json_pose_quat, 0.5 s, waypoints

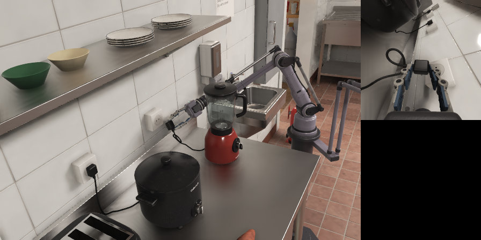R 700 24 1102, 89 38 -27, 39 -32 86, 40. Camera 887 1356 1820, -14 -87 -47, -97 21 -9
{"arm": {"position": [0.700, 0.024, 1.102], "rotation": [0.210, 0.579, 0.545, 0.568], "gripper": 0.040}}

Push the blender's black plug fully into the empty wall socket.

{"arm": {"position": [0.715, 0.026, 1.117], "rotation": [0.367, 0.487, 0.576, 0.545], "gripper": 0.031}}
